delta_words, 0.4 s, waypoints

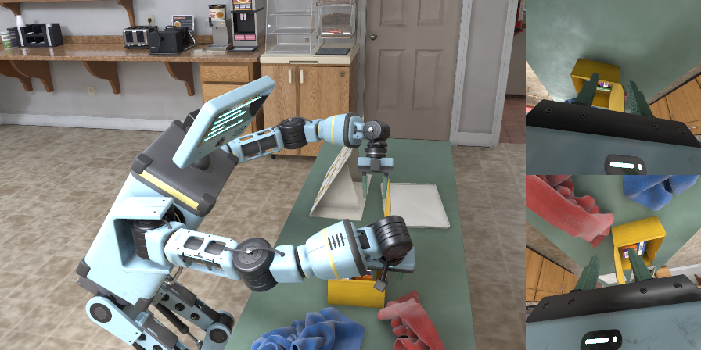R 269 768 1104, 9 84 53, -98 -2 19, 50. L 327 772 1561, -8 91 -40, 98 -1 -22, 50. Base. Camera 952, -2 40 92, 100 5 0

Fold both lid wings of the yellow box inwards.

R right 1 tipaway 0 L right 30 up 4 near 20 tipnear 2 ccw 2 tipleft 2
